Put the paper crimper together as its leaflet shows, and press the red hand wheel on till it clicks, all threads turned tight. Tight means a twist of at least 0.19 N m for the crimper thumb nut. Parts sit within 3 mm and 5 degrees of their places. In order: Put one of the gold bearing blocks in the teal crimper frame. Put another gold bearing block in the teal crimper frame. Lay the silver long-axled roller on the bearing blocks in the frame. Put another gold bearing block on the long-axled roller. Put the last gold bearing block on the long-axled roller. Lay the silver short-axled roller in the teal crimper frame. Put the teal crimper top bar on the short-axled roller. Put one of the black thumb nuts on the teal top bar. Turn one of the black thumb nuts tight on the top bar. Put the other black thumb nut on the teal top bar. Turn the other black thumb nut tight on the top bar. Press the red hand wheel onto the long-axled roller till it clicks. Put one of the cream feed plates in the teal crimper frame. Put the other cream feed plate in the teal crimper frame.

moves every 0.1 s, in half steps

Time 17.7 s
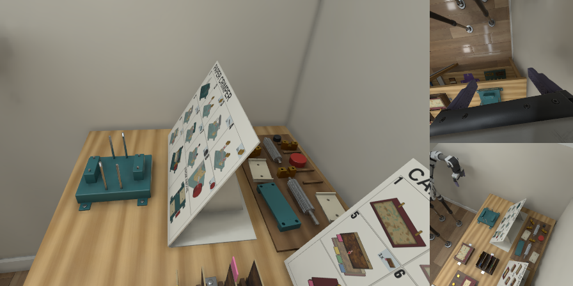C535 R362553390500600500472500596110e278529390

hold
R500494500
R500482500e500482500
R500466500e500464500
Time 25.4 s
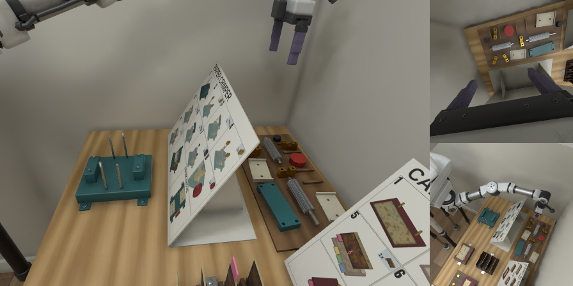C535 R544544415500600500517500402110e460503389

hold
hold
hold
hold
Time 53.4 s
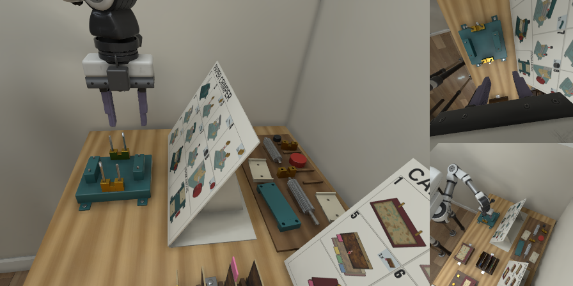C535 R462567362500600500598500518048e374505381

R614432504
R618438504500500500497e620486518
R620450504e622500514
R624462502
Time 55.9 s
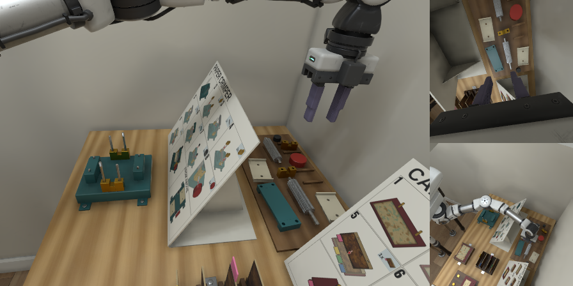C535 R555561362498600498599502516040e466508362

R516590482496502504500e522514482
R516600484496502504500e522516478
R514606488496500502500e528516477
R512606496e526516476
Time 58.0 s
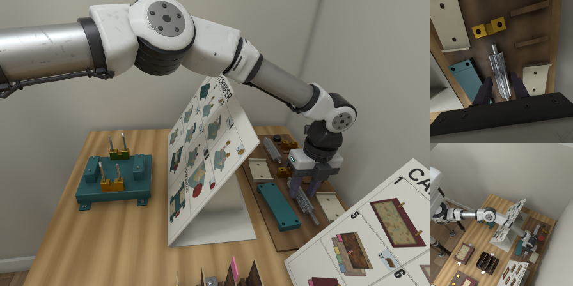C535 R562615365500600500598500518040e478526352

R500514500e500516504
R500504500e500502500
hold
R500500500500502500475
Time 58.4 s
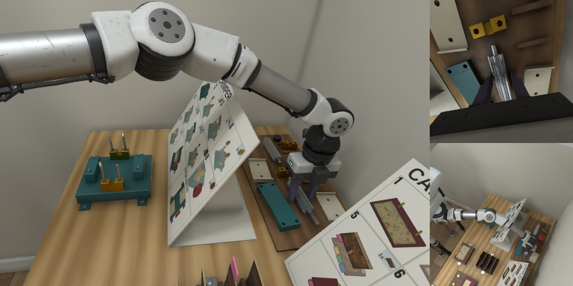C535 R562617365500600500598500518040e478527352

hold
hold
hold
hold
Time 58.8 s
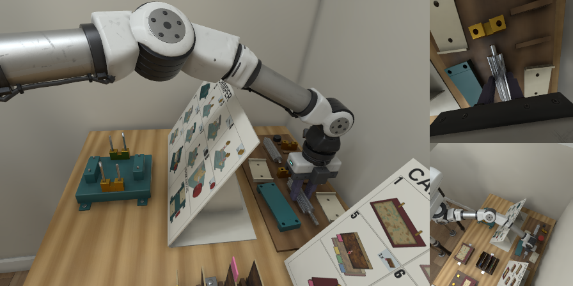C535 R562617365500600500599500517027e478527352

hold
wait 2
R498472500e488486512
R494442500e480476526
R484404504e463448537
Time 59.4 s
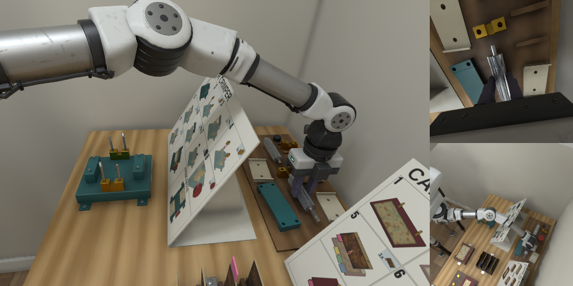C535 R561612365500600500599500517026e476525355

R468382505
R452374507e437412545
R438376507e427416545
R432380507e421432547
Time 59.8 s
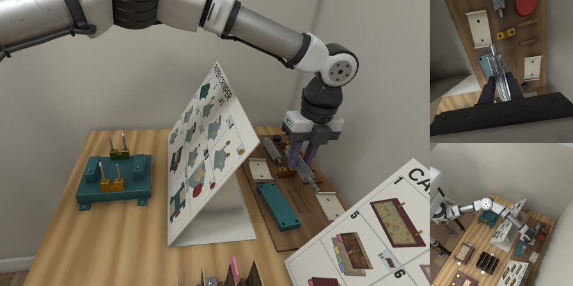C535 R552588366500600500599500517026e464508363

R432378507e419446545
R432380505498498500500e419468547
R430380507e423488547
R428382509e425494541
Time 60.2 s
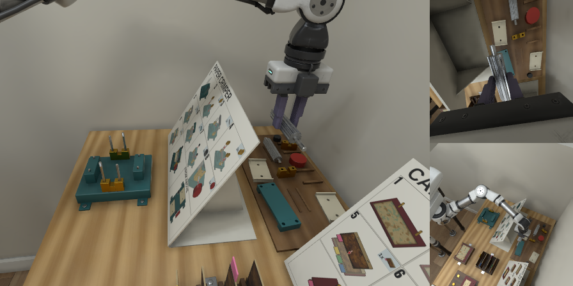C535 R538564367501600500598499517026e448501373

R422390511e429494535
R402420510e411496536
R380456512e389494538
R370496514
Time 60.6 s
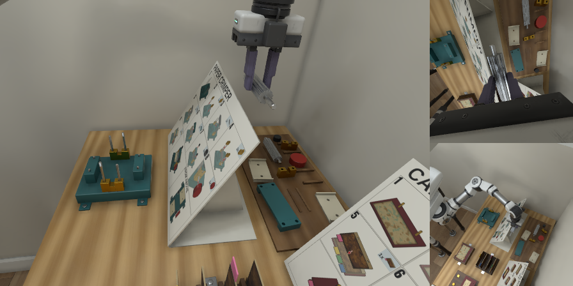C535 R518547369501600500598499518026e429499381

R368522512
R372546510
R374556510498500500500
R376560512
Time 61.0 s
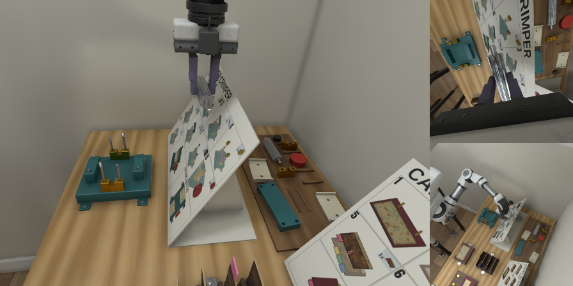C535 R492555371500600501598500518026e403501385

R376560512
R378560510e378534488
R378560510e378542480
R380562510e379542470
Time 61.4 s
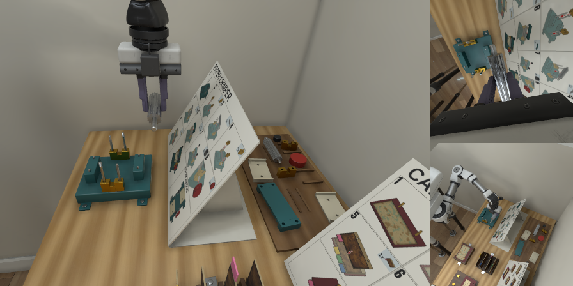C535 R467568374500600500598500517026e377508383

R382566510
R396580508
R416596506
R448610503
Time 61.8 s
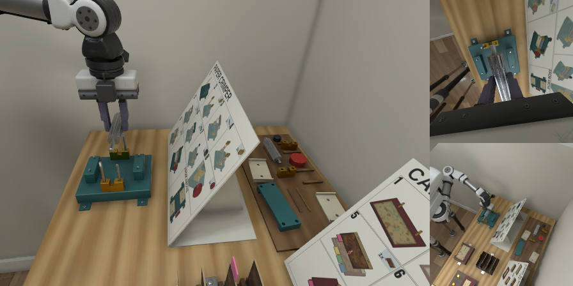C535 R445584376500600500598500518026e355517375

R476614502
R494594500
R498564498
R500530498
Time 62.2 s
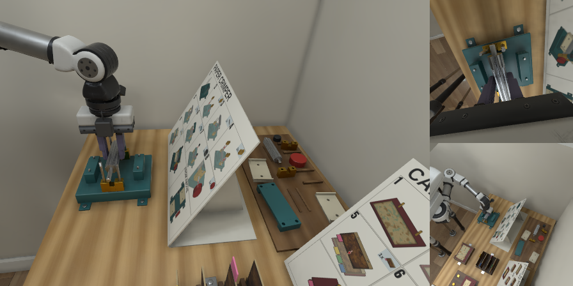C535 R442604376500600500598500518026e354526375

R500510500
hold
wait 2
R500502500
R500508500
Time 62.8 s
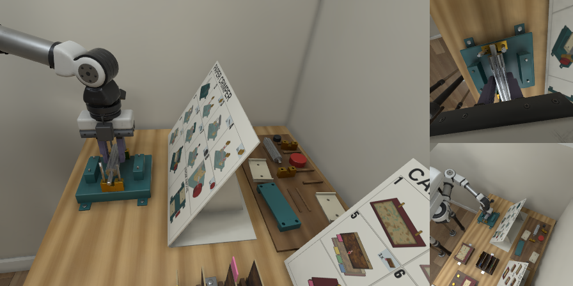C535 R442605376500600500598500518026e354527375

R500510500
R500510500
R500510500
R500512500
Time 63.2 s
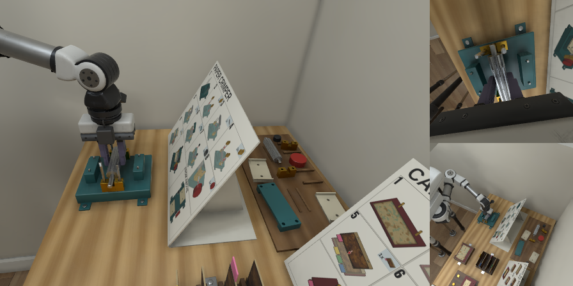C535 R442608376500600500598500518026e354528375

R500510500
R500510500
R500510500
R500510500
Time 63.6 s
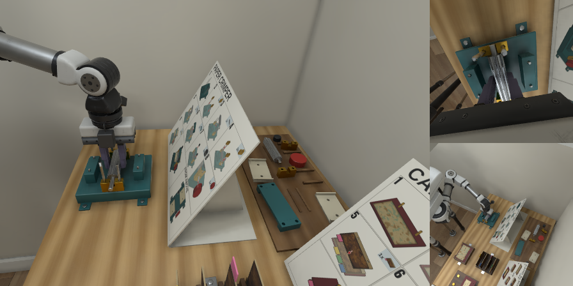C535 R442610376500600500598500518026e355529376

R500506500
hold
hold
R500502500500500498512
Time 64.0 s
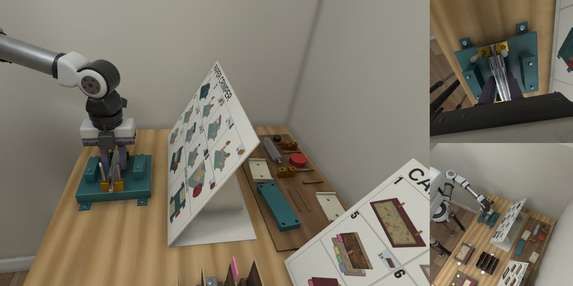C535 R442611376500600500598500518026e355530376

hold
hold
hold
R500500500
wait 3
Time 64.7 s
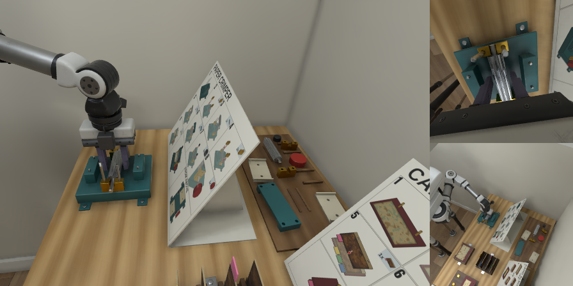C535 R442611376501600500598499518038e354530375

R500470500e496490496
R504438500e498472496
R516404502e506452500
R532384505500500502504e524442510
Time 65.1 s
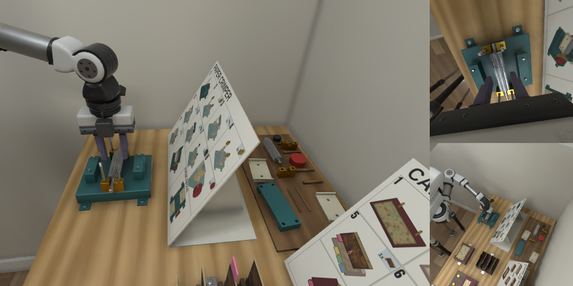C535 R443600376501600500598499518038e354525375

R556382505
R580392505500498500508
R600406508
R612418510498498500504
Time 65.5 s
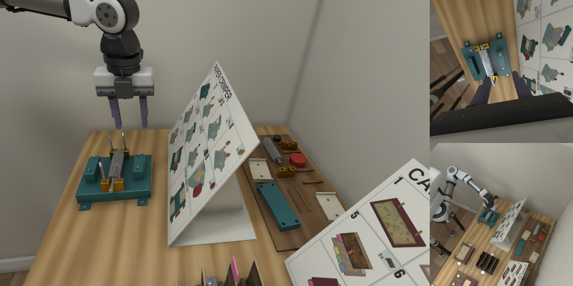C535 R458577377501600501598499519046e368514381

R618424510
R620428510500498502504
R620428510
R620428510500498500504
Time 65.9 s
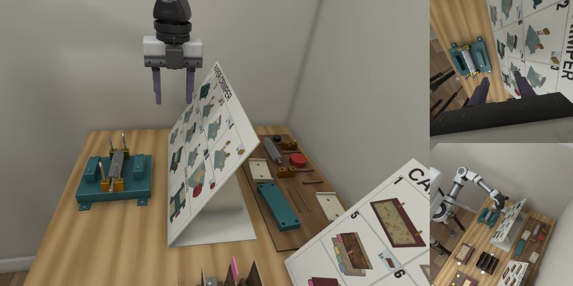C535 R483562379499600500598501520054e393506386

R620428510
R620430510
R626442510502498500500
R630460510502498500504e632498474
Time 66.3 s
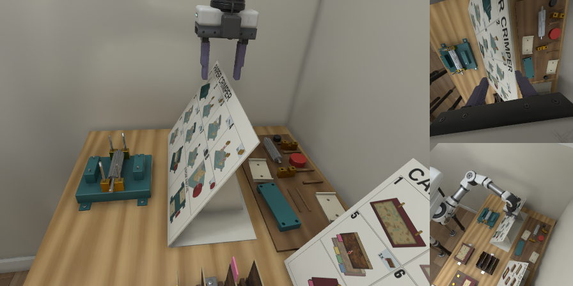C535 R508547381500600499598501521058e418500383

R636486513502498498500
R638512513502498498500
R632532512502498500500
R622544510502498500500
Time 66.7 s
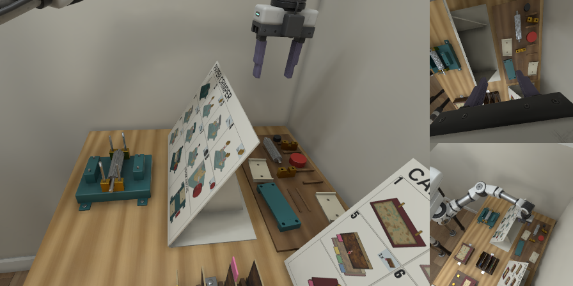C535 R535547383500600499598501522062e447504375

R594542510
R564530507
R532516507
hold
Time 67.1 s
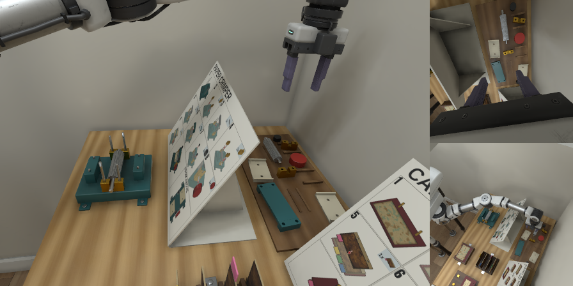C535 R550553384500600499597500522062e463510365

hold
hold
hold
hold
R502502500
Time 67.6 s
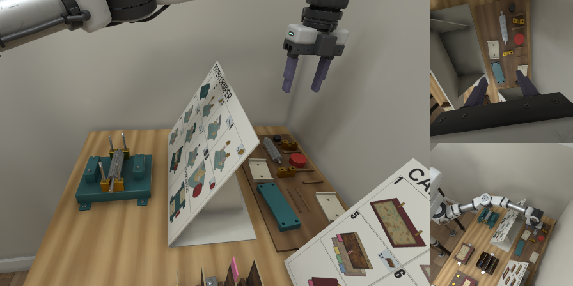C535 R550553385500600500597500522062e463510365

R504514498
R508534494498500502500e510510494
R512558492494502504500e516516488
R514578488494502504500e524516486
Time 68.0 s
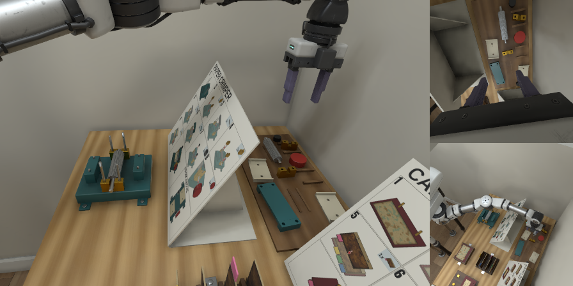C535 R552561384499600498598502522062e465512364

R516596488494502504500e522524484
R516604490e528528485
R516608494496500502500e526532478
R514604500e526532476
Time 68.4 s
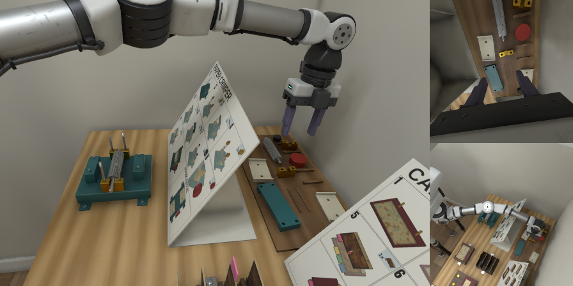C535 R555583382496600495598505521062e470517360

R512598508502498498500e524530480
R510586512e520526478
R508572514506498496500e518520482
R510556516506498496500e514520482
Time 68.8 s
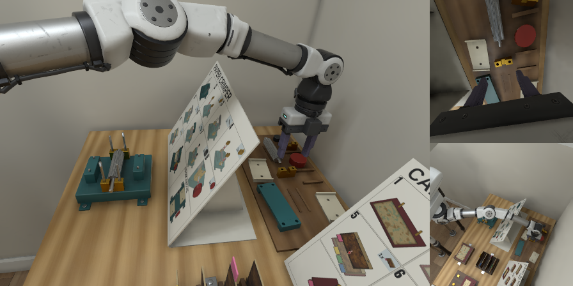C535 R557600385498600497597502523062e475523356

R508540514506500496500e510514488
R506524510504500496500e510506492
R502512506e502502498
R502504502
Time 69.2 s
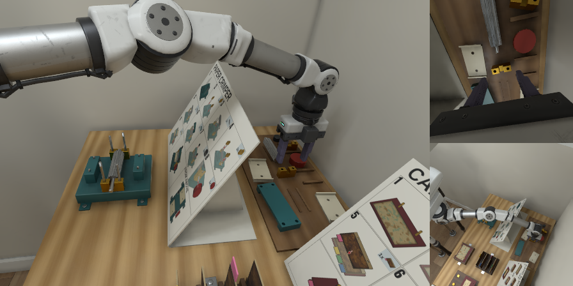C535 R558604387500600500597500523062e477525354

hold
hold
hold
R500516500
R500532500502502500500e502524504
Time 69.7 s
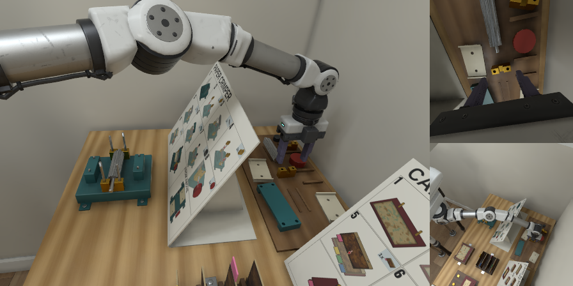C535 R559605387500600500597500523062e477526354

R500542498e500538502
R500540498e502536502
R500536498e502532500
R502520500
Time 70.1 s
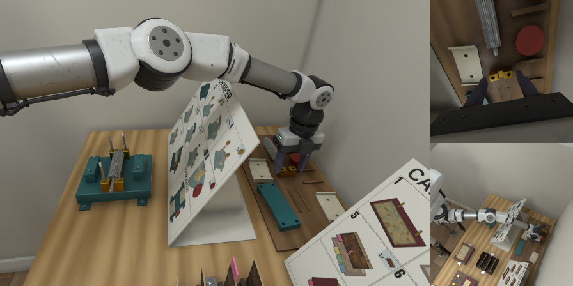C535 R559613386500600501598500522062e477533354

R498510502
R500506500
R500502500
R500500498500500502476
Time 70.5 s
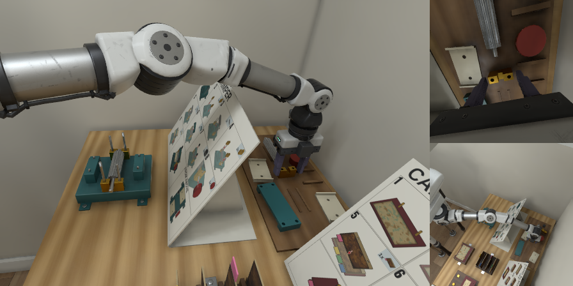C535 R559615386500600501598500522062e477534354

hold
R500500500
hold
hold
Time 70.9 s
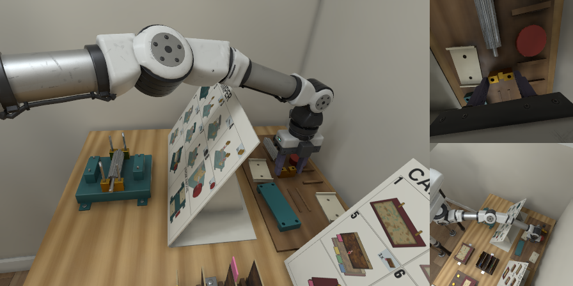C535 R559615386499600501598500522050e478535353

hold
hold
hold
R498474500
R494444498e480464524
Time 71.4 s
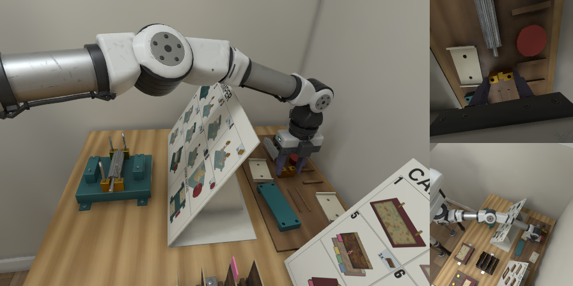C535 R558614386499600500598501522050e477534354

R484404498e459440543
R470384495e447420547
R456372491500502498500e433408553
R444376487
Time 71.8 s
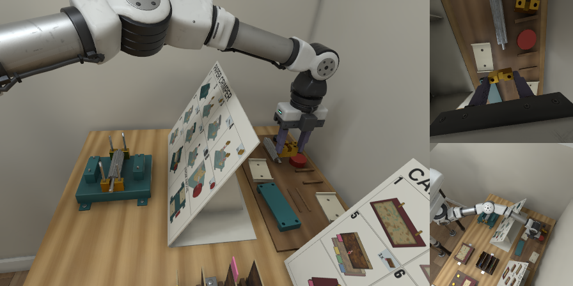C535 R553592385500600501598500521050e467518363

R436378487e421418541
R434380487e423436535
R436380485e425460537
R436380485498502502500e429482537
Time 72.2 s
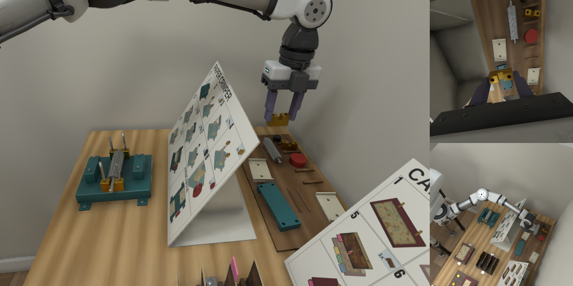C535 R540568382500600501598499521050e450505371

R434380487e433490533
R428388487e434474521
R412410482498500500500e417478526
R392440476e397478528
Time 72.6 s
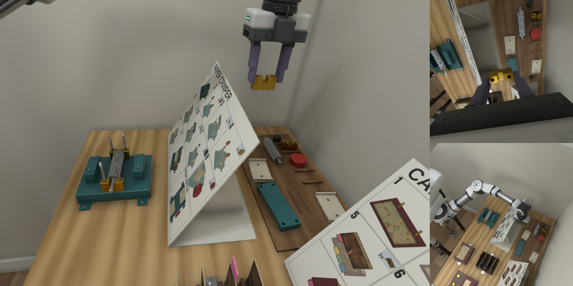C535 R525546379500600501598499520050e435500377

R376484474e383500534
R375520472498502502500e385524536
R379550472e385540534
R384564474e388538524
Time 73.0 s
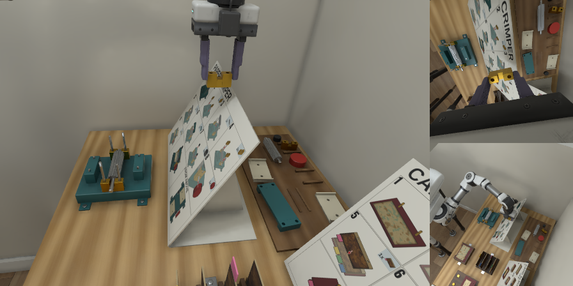C535 R500548373501600501598499519050e411503384

R384572472
R386572472
R386572472498502500500
R386574472
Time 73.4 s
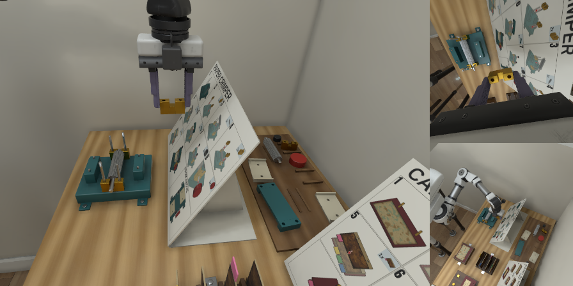C535 R477562368501600501598499519050e388510385

R386572474
R390572474
R394568474e395526462
R402566476e403522456
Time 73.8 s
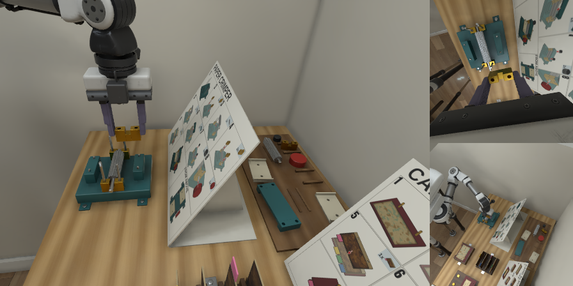C535 R455577363500600500598500518050e366517379

R432558483500502500500e433522467
R464546489e466526485
R486526496e490514496
hold
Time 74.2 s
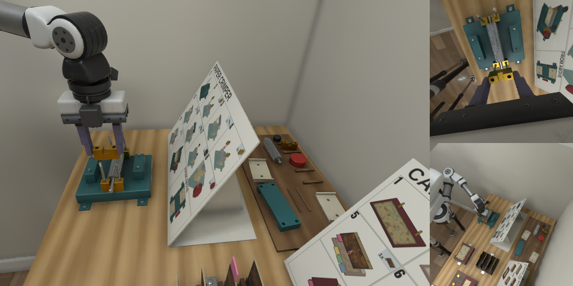C535 R445587360500600500598500517050e356521375

R500500500
hold
hold
hold
R500502500
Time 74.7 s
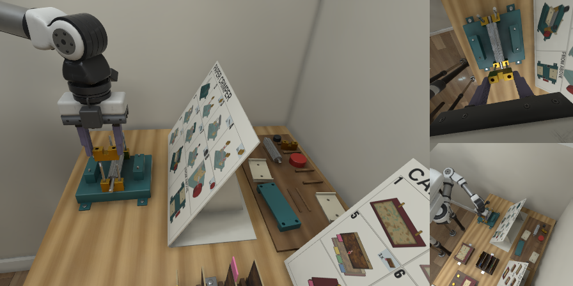C535 R445587360500600500598500517050e356521375

R500506500
R500508498500498500500
R500508498
R500508498
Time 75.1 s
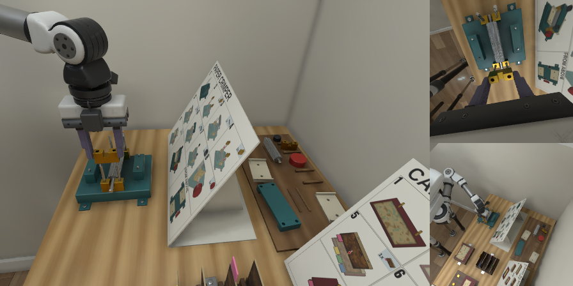C535 R445589360500600500598500518050e356522375

R500510500
R500510500
R500510500
R500510500
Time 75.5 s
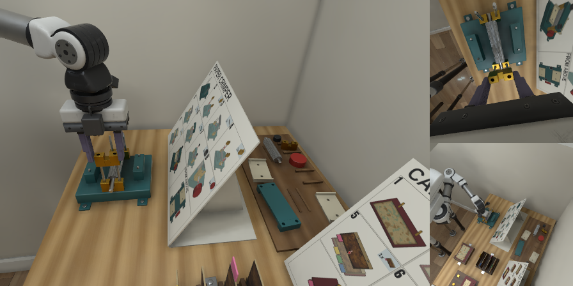C535 R445592360500600500598500518050e356522375

R500510500
R500506500
hold
hold
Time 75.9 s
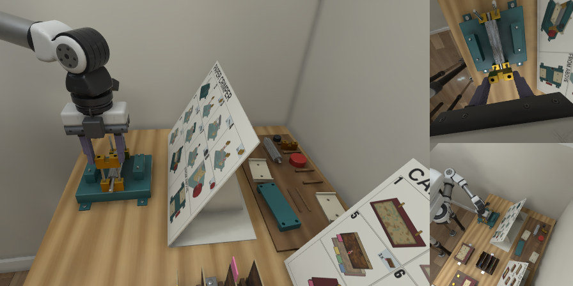C535 R445593360500600500598500518050e357523376

R500518500
R500538500
R500546498
R500540498
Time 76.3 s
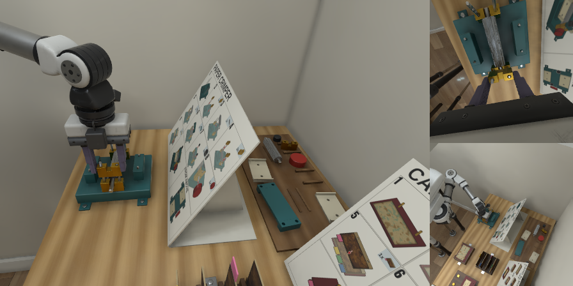C535 R445600360500600500598500518050e357526377

R500528498500500500500
R502520498500500500511
hold
hold
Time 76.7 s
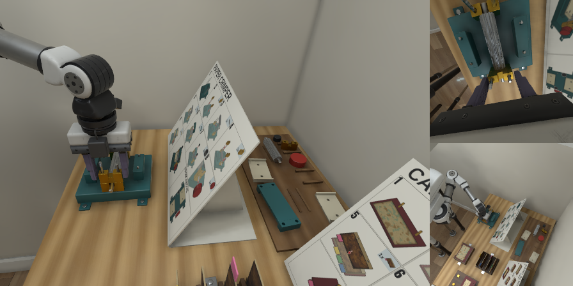C535 R445604360500600501598500518061e358528378

hold
hold
hold
R500474500
R500442500
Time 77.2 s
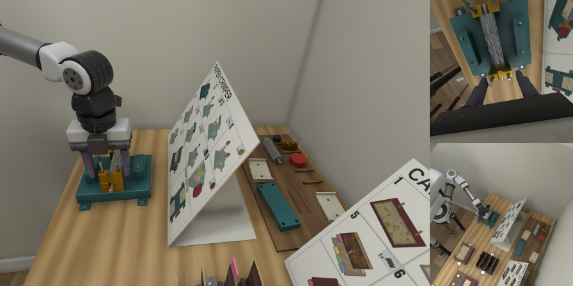C535 R445600360500600500598500518061e358527377

R502406500500502500500
R508386502500504500497
R530378501502512500500e524448502
R554384499502524500500
